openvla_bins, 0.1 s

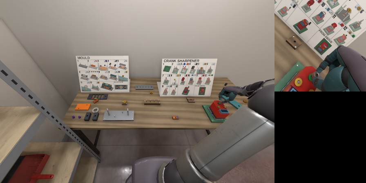R 553 54 664, -1 71 70, -19 -69 69, 5, tips 16 33 124, 16 60 126, 7 45 63, -10 43 56, -22 42 50. Base. Head 0 45. Camera 1417, 0 -71 -71

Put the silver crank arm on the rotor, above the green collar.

128 129 129 128 128 128 0 128 128 128 128 128 128 128 128 128 128 128 128 128 128 128 128 128 128 128 128
